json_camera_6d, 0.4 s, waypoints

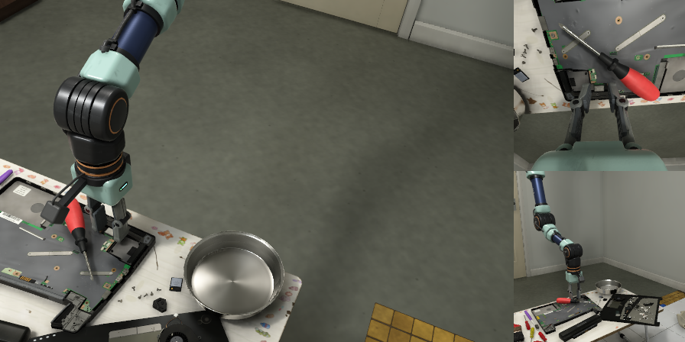R -233 87 809, -10 71 69, -89 -37 25, 29. Base. Camera 1175, 11 -72 -69
{"arm": {"position": [-0.233, 0.087, 0.809], "rotation": [-0.435, 0.593, -0.678, -0.895, -0.371, 0.249], "gripper": 0.029}, "base": [0.000, 0.000, 0.000]}

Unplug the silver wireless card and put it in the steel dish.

{"arm": {"position": [-0.234, 0.089, 0.810], "rotation": [-0.434, 0.591, -0.680, -0.895, -0.371, 0.249], "gripper": 0.000}, "base": [0.000, 0.000, 0.000]}
